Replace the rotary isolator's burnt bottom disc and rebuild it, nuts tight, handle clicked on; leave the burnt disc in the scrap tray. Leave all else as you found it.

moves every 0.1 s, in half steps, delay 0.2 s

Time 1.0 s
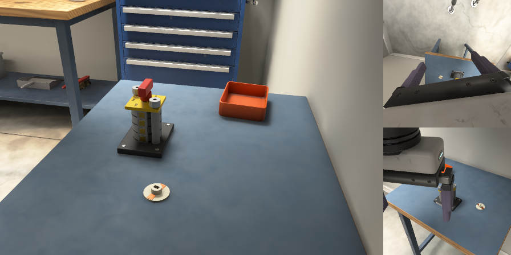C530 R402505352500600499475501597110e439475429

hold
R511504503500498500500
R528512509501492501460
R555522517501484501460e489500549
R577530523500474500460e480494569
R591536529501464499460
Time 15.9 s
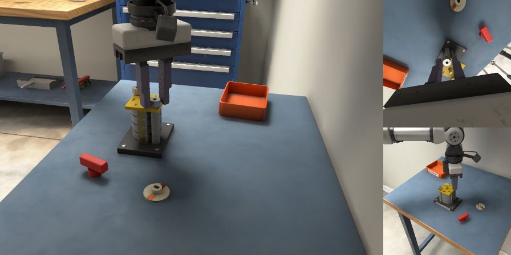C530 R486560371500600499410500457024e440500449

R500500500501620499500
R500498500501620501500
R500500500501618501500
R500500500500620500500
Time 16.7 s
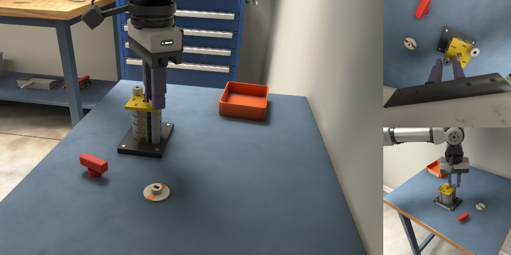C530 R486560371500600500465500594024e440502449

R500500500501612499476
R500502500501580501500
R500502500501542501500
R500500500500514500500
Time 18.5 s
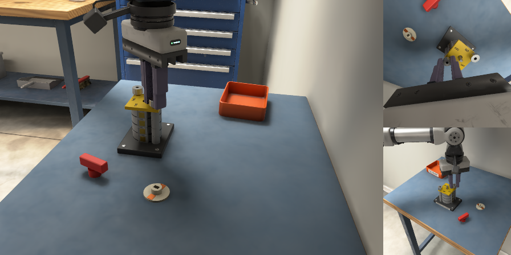C530 R486560371500600500428500569018e440503448

R500500500499380499500
R500500500499378499500
R500500500500378500500
R500500500500378500500
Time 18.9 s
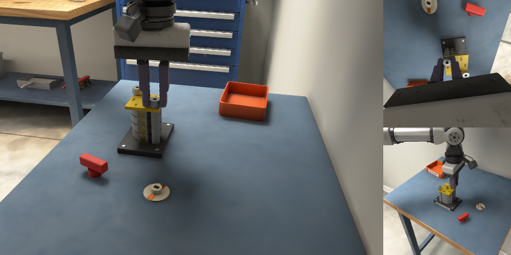C530 R486560371500600500400500493018e440501449

R500500500499380499500
R500500500499380499500e500500500
R500500500499380499500
R500500500500378500500
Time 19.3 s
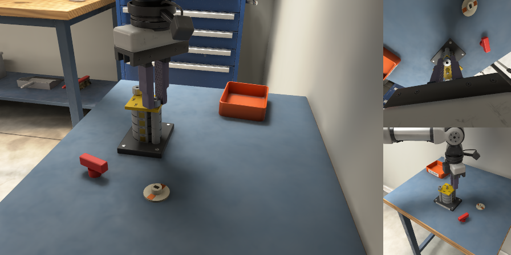C530 R486560371500600500439500421017e440499449

R500500500499378501500
R500500500499378501500
R500500500500380500500
R500500500500380500500
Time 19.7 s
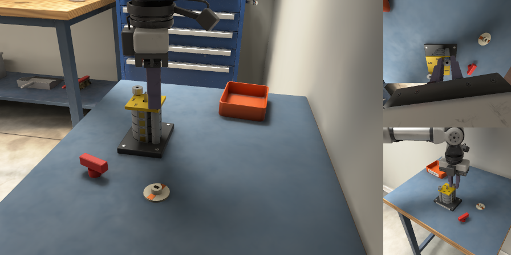C530 R486560371500600500517500402017e440499449

R500500500500378500500
R500500500500378500500e500492497
R500500500500378500500
R500500500500386500510
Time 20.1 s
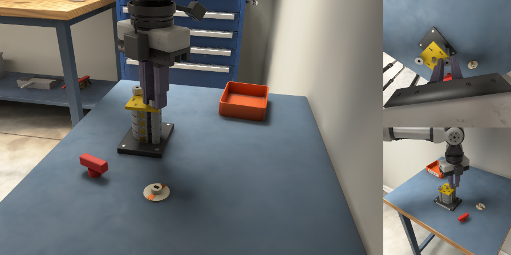C530 R486560371500600500585500447017e439496448

R500500500500426500506
R500500500500470500500
hold
hold
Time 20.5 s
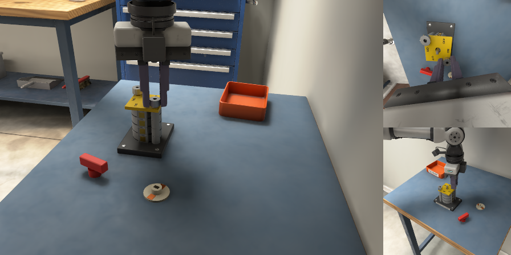C530 R486560371500600500599500517017e439494448

hold
hold
hold
R500500500500546500500
R500500500500592500500
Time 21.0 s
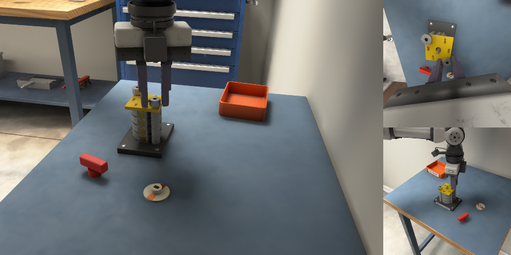C530 R486560371500600500598500519023e439494448

R500500500500616500500
R500500500500618500500
R500500500500620500500
R500500500500620500500
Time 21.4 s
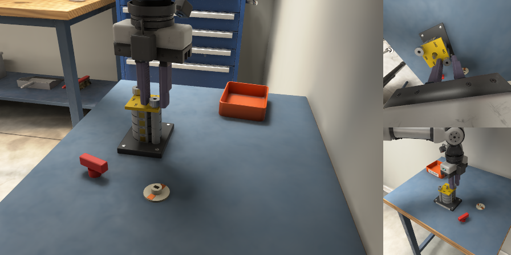C530 R486560371500600500592500460023e439495448

R500500500500620500500
R500500500501620499500
R500500500501620499500e501516501
R500500500500620500500
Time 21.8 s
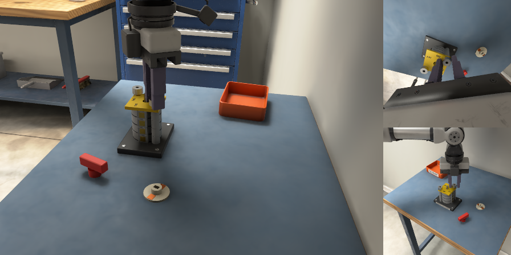C530 R486560371500600500523500403023e440498448

R500500500500620500500
R501500501500620500500
R500500500501620501500
R500500500501620501500
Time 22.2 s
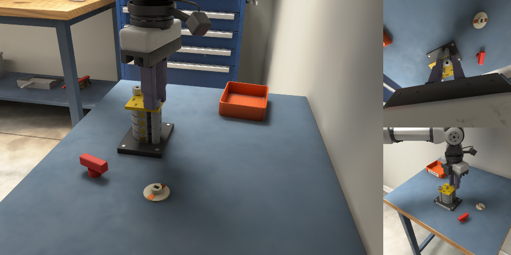C530 R486560371501600499452500412023e440500449

R499500499500620500500
R500500500500620500500
R500500500500618500500
R500500500500618500500
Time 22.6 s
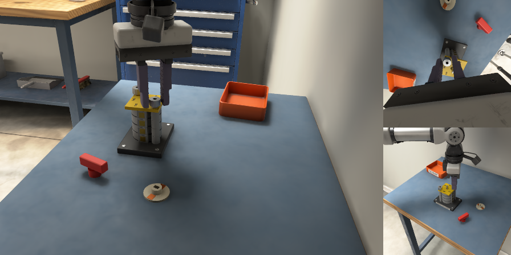C530 R486560371500600499403500476023e440501449

R500500500500620500500
R500498500501620499500
R500498500501620499500
R500500500500620500500
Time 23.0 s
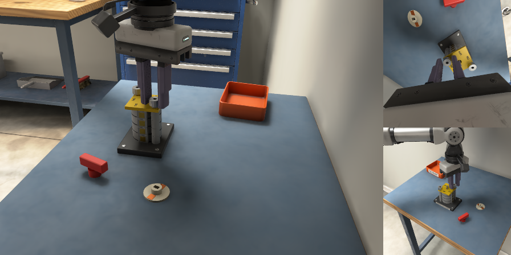C530 R486560371500600499417500555023e440502449

R500500500501620501500
R500500500501612501477
R500500500500580500500
R500500500500542500500
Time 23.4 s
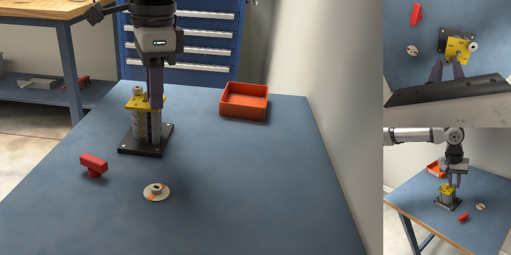C530 R486560371500600500484500599023e440503449

hold
hold
R500500500500500500500
hold
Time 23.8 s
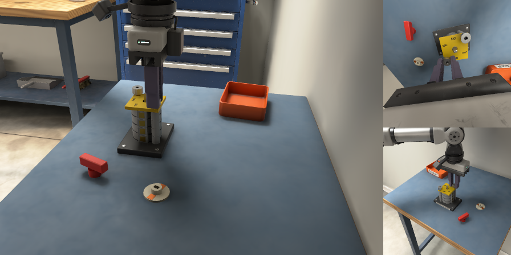C530 R486560371500600500512500599018e440503449

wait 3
R500500500500454500500e501508499
R500500500500408500500
R500500500500380500500
R500500500500380500500
R500500500500378500500
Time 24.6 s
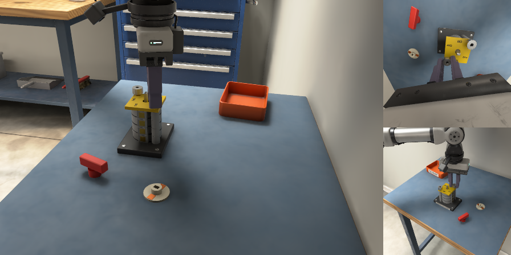C530 R486560371500600500473500596018e440504448

R500500500499378499500
R500500500499378499500
R500502500500380500500
R500502500500380500500
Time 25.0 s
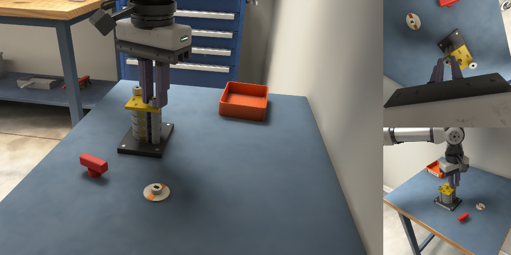C530 R486560371500600500410500543018e440502449

R500502500499380499500
R500502500499378499500
R500502500500378500500e499500501
R500502500500378500500
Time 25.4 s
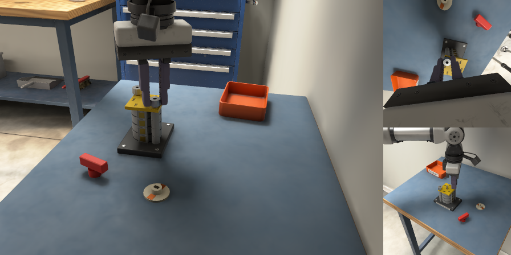C530 R486559371500600500407500463018e440500449

R500502500500380500500
R500502500499380499500
R500502500499380499500
R500502500499378499500
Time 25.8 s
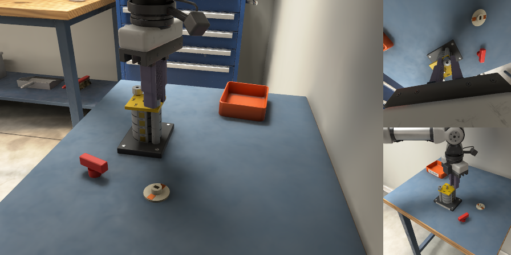C530 R486559371500600500466500406018e440500448

R500502500499378501500
R500502500499378501500e500498500
R500502500500380500500
R500502500500380500500
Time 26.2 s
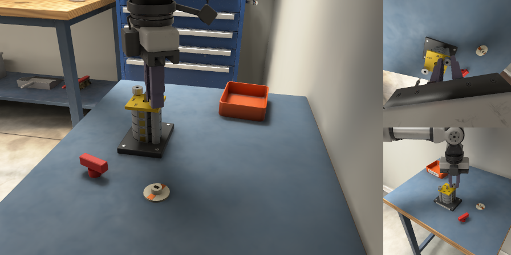C530 R486559371500600500547500412018e440497448

R500502500499378499500
R500502500499378499500
R500502500500386500510
R500502500500426500506
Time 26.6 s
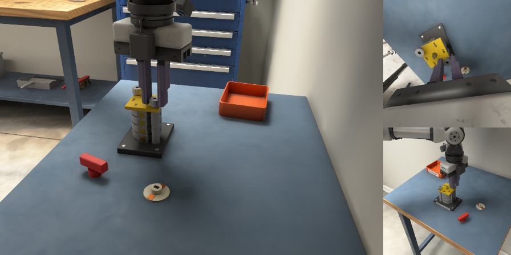C530 R486559371501600500597499476018e439496448

R500502500500468500500
hold
hold
hold
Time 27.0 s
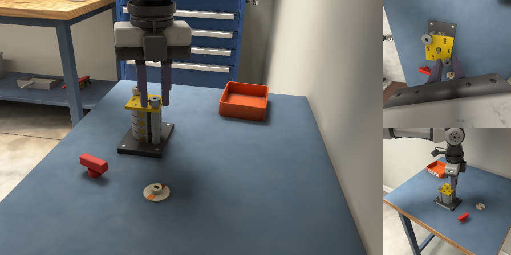C530 R486560371500600500598500520024e439494448

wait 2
R500500500500546500500
R500500500500592500500
R500500500500618500500
R500500500500620500500e501520504
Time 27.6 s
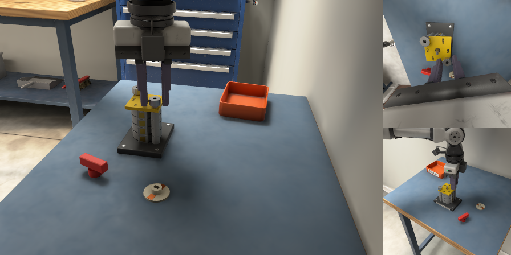C530 R486560371500600500600500490024e439494448

R500500500500620500500
R500500500500620500500
R500500500500620500500
R500502500500620500500
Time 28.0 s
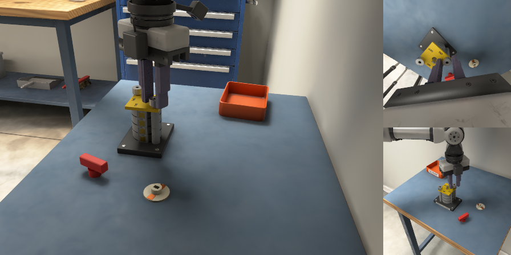C530 R486560371500600499568499427024e439497448

R500500500501620499500
R500500500501620499500
R500500500500620500500
R500500500501620501500
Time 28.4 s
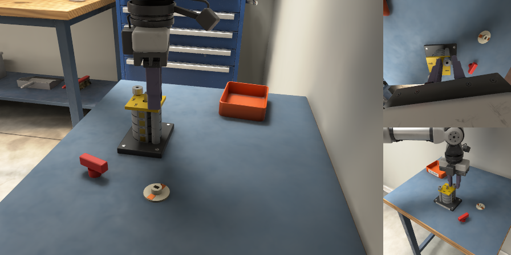C530 R486560371501600499481500402024e440499449

R500500500500620500500
R500500500500620500500
R500500500500620500500
R500500500501620499500
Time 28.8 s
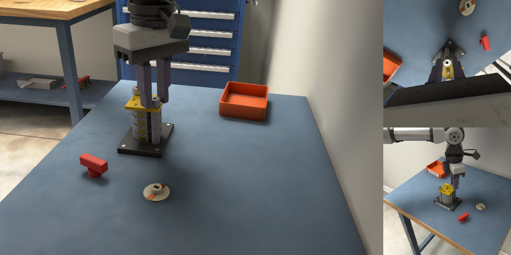C530 R486560371500600499415500448024e440500449

R500500500501618499500
R500500500501618501500
R500500500501620501500
R500500500500620500500e501510499
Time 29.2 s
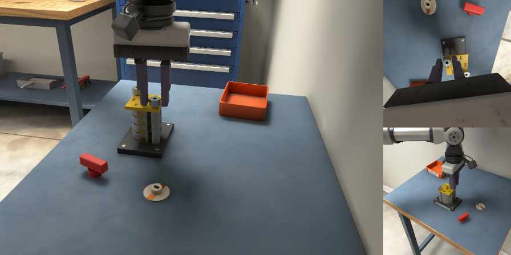C530 R486560371500600500404500527024e440501449

R500500500500620500500
R500500500500620500500
R500500500500620500500
R500500500501614499476
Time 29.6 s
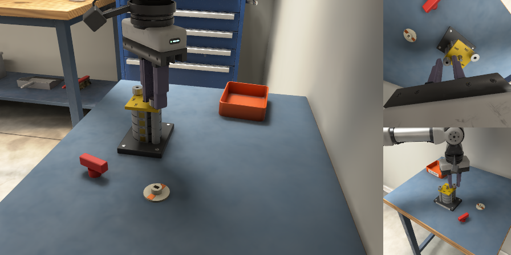C530 R486560371500600499455501589024e440503449

R500500500501580499500
R500500500500542500500
hold
hold
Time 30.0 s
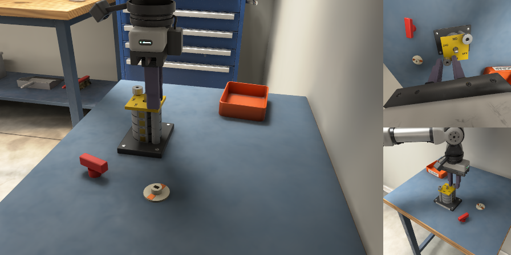C530 R486560371501600500511500599018e440503449

hold
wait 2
R500500500500454500500
R500500500500408500500
R500500500500382500500e500500500
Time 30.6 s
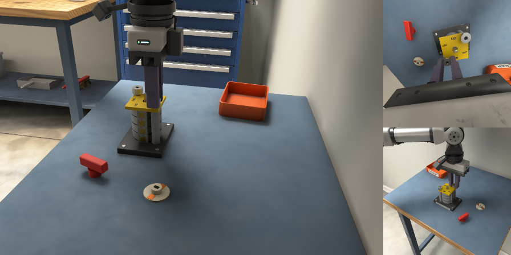C530 R486560371500600499510501599018e440503449

R500500500500380500500
R500500500500378500500
R500500500499378501500
R500500500497378500500
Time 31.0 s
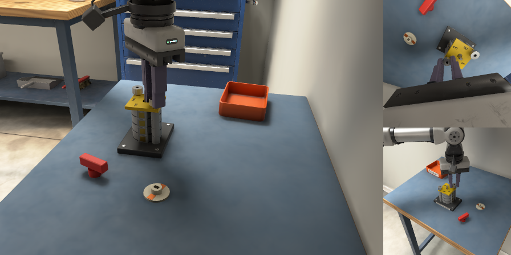C530 R486560371500600500436500577018e440503449

R500502500499378499500
R500502500500380500500
R500502500500380500500e500500500
R500502500500378500500
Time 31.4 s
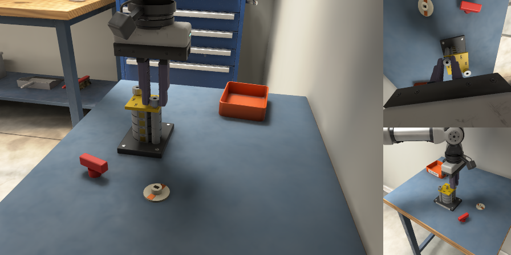C530 R486559371500600499400500493018e440501449

R500502500500378500500
R500502500500380500500
R500502500499380499500
R500502500499378499500
